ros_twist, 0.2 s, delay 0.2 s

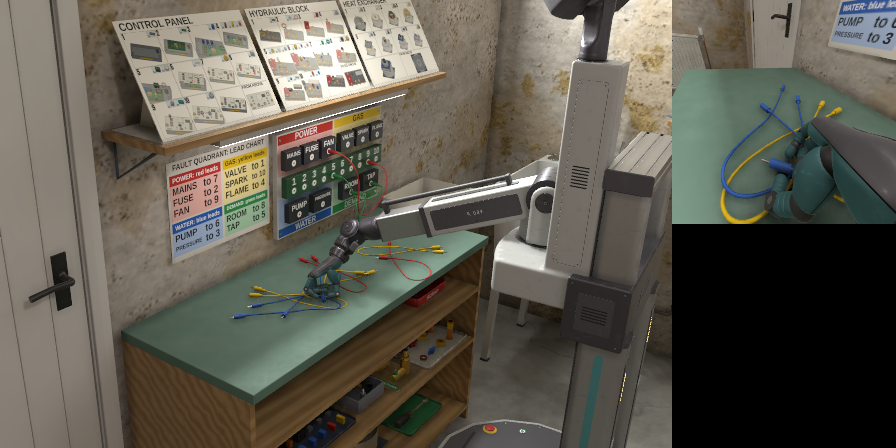R 616 242 2, -34 37 -86, 77 64 -3, 11, tips 17 26 104, 18 67 105, 6 36 87, -8 31 78, -18 32 70. Base. Camera -435 1900 1027, 48 -79 -37, -85 -53 2

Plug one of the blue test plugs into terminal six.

twist: {linear: {x: 0.010, y: 0.004, z: -0.004}, angular: {x: 0.00, y: 0.00, z: 0.00}}
gripper: {position: 0.002}
thumb: {thumb_x: 0.006, thumb_y: 0.011, thumb_z: -0.008}
index: {index_x: 0.005, index_y: -0.023, index_z: -0.015}
middle: {middle_x: 0.000, middle_y: 0.000, middle_z: -0.007}
ring: {ring_x: 0.000, ring_y: -0.005, ring_z: -0.003}
little: {little_x: 0.000, little_y: 0.000, little_z: 0.000}
cmd_vel: {linear: {x: 0.000, y: 0.000}, angular: {z: 0.00}}
